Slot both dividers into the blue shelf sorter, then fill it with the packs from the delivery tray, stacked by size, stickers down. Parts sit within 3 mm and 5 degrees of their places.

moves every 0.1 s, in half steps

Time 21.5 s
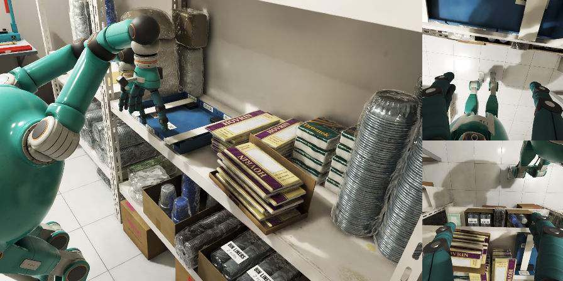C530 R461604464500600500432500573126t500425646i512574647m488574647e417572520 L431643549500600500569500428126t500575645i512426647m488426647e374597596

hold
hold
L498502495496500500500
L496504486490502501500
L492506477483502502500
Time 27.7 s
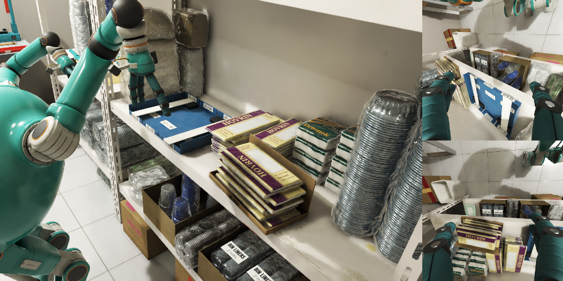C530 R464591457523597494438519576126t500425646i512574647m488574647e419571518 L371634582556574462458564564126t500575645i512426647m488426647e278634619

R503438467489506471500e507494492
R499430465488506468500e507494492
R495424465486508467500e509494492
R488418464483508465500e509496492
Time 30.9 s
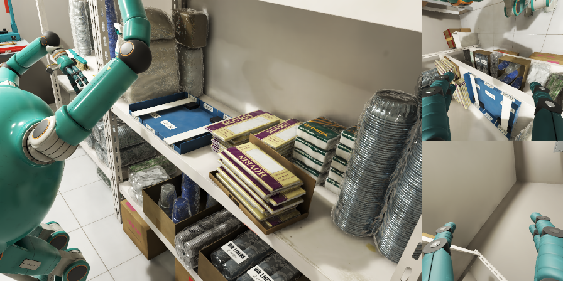C530 R426487501487435425468574441126t500425646i512574647m488574647e449570488 L371634582556574462458564564126t500575645i512426647m488426647e278634619

R546504517492522509500e515504478
R543504513492518509500e513504482
R535504511493516508500e510504483
R528504507496512507500e507504488
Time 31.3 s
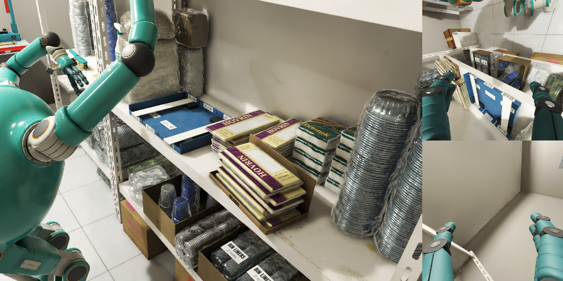C530 R435488504482430431455568443126t500425646i512574647m488574647e452571483 L371634582556574462458564564126t500575645i512426647m488426647e278634619

R521502503497508505500e505502491
R512502502498506503500
R505502503
hold
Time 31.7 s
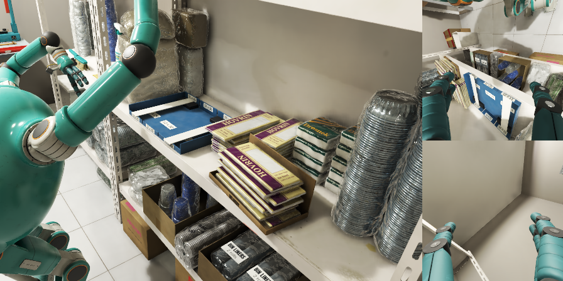C530 R438488505481429432451567444126t500425646i512574647m488574647e453571482 L371634582556574462458564564126t500575645i512426647m488426647e278634619

R500500500
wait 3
R501498503498500499500
R503494506494500499500
R505492512488498500500
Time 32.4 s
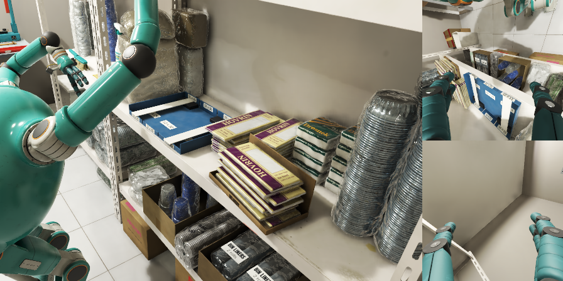C530 R438488505480428434452566442126t500425646i512574647m488574647e453571482 L371634582556574462458564564126t500575645i512426647m488426647e278634619

R506490515486496501500
R508486518481496501500
R510484524477496501500e516514493
R510486531472496500500e518518492
